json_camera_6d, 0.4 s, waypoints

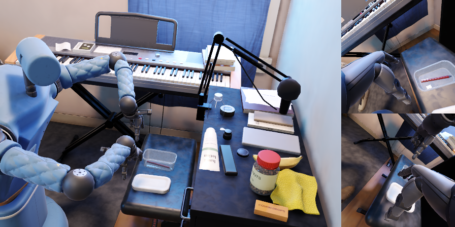R -178 230 1512, -6 86 51, 17 -49 85, 96, tips 17 -18 119, 29 108 123, 6 112 122, -19 112 118. L -150 87 1663, 4 89 45, -3 46 -89, 71, tips 17 13 122, 29 -105 124, 6 -44 75, -13 -41 67. Camera 1568, 6 -86 -51
{"right": {"position": [-0.178, 0.230, 1.512], "rotation": [-0.984, -0.135, 0.115, 0.168, -0.493, 0.854], "gripper": 0.096, "thumb": [0.017, -0.018, 0.119], "index": [0.029, 0.108, 0.123], "middle": [0.006, 0.112, 0.122], "ring": [-0.019, 0.112, 0.118]}, "left": {"position": [-0.150, 0.087, 1.663], "rotation": [0.999, -0.021, -0.050, -0.035, 0.456, -0.890], "gripper": 0.071, "thumb": [0.017, 0.013, 0.122], "index": [0.029, -0.105, 0.124], "middle": [0.006, -0.044, 0.075], "ring": [-0.013, -0.041, 0.067]}}

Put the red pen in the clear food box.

{"done": true}
